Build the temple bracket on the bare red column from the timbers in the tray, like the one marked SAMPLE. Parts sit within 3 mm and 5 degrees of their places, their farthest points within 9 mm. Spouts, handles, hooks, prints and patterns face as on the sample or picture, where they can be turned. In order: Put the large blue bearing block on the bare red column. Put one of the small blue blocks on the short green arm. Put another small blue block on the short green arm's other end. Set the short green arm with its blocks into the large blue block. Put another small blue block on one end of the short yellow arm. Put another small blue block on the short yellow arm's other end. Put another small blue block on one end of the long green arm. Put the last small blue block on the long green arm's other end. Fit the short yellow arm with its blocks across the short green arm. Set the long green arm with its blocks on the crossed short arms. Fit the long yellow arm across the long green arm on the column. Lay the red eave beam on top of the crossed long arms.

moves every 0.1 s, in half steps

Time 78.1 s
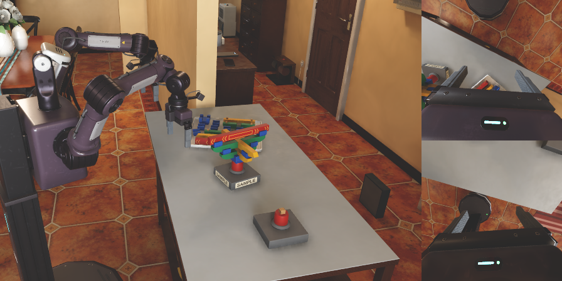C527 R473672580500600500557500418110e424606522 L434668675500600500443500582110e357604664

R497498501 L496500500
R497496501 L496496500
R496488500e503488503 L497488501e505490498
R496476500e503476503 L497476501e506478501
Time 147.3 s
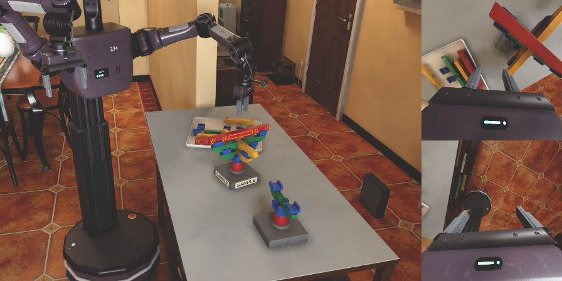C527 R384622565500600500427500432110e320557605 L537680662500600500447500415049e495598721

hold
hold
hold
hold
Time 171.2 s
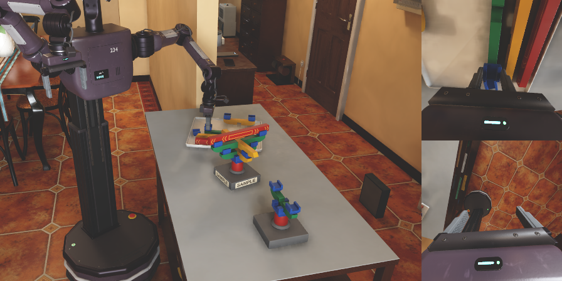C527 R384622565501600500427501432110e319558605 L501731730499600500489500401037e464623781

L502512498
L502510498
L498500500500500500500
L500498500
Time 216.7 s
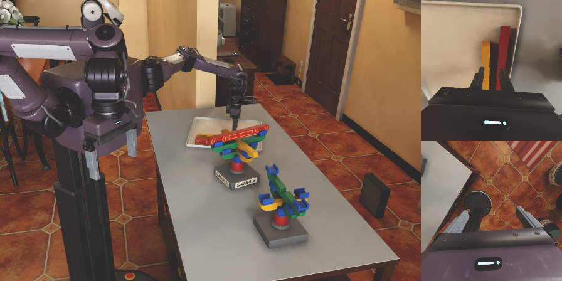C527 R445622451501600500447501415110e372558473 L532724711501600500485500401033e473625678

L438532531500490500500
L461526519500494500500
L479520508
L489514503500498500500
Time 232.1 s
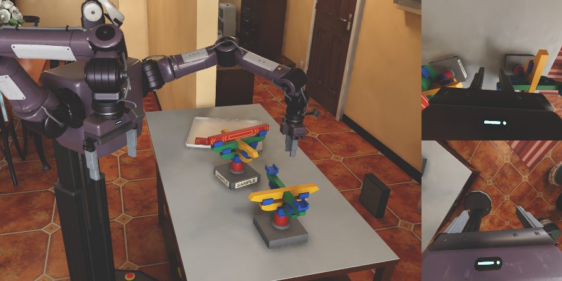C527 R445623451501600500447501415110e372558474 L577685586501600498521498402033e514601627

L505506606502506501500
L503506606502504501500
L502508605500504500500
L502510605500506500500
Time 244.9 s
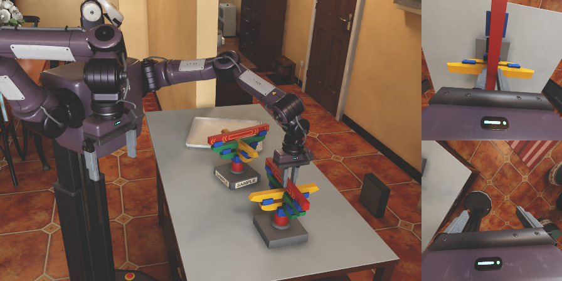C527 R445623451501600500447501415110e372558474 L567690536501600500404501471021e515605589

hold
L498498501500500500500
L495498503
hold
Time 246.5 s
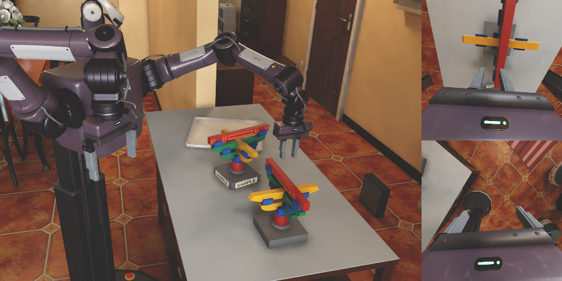C527 R445623451501600501447501415110e372558474 L569674559500600500404500471033e514593610

L505486608
L505486608
L505486602
L504486591e486496546
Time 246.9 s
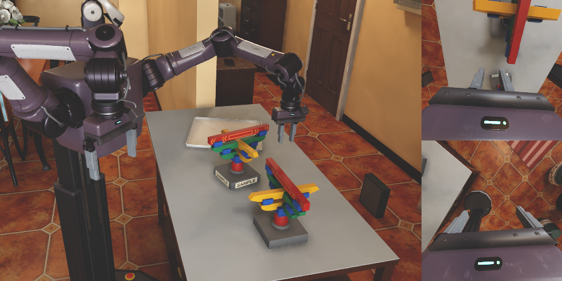C527 R445622451501600500447501415110e372558474 L570671583500600499404500472033e511593628

L501490571
L500492548
L499496525
hold
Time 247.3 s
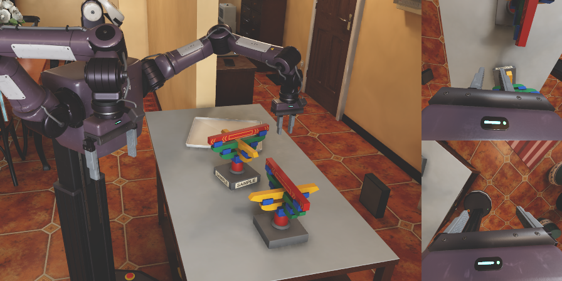C527 R445622451501600500447501415110e372558474 L571670594500600499404500472033e509592634

hold
hold
hold
hold
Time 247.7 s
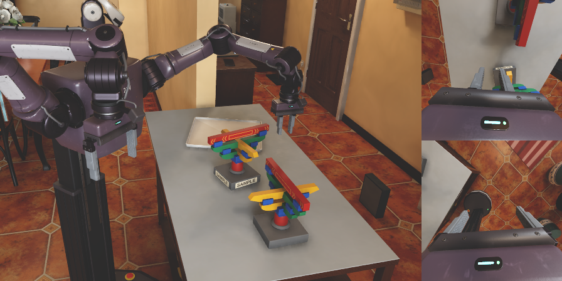C527 R445623451501600500447501415110e372558474 L571670594500600500404500471033e509592634

L496496499
hold
L499498498
hold
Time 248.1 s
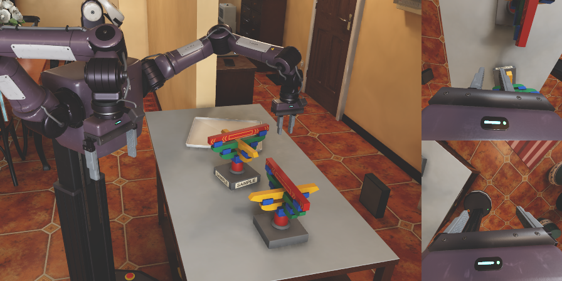C527 R445623451501600500447501415110e372558474 L571670594500600500404500471033e509592634

hold
L496498501
hold
hold
hold
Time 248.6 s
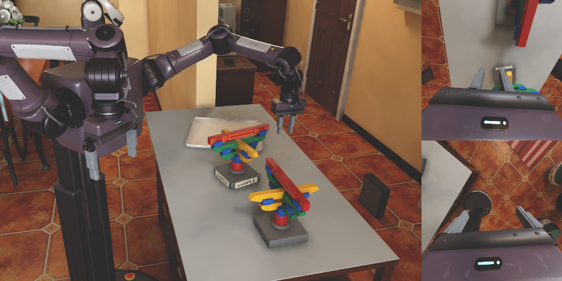C527 R445623451501600500447501415110e372558474 L571670594500600500404500471033e509592634

hold
hold
hold
hold
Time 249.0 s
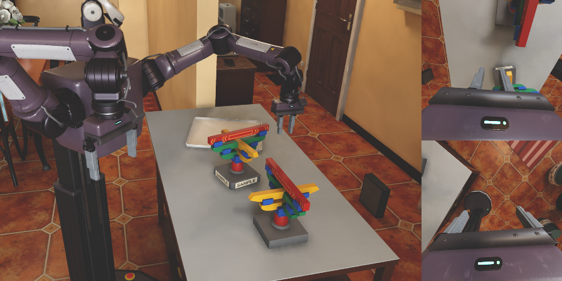C527 R445623451501600500447501415110e372558474 L571670594500600500404500471033e509592634

hold
hold
hold
hold
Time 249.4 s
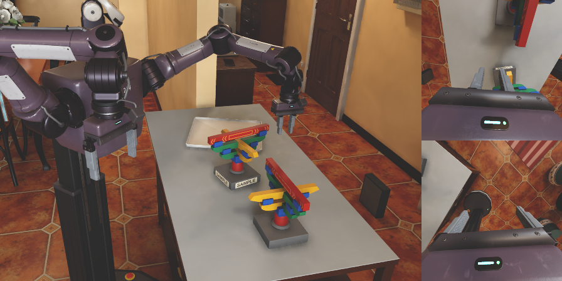C527 R445623451501600500447501415110e372558474 L571670594500600500404500471033e509592634

done
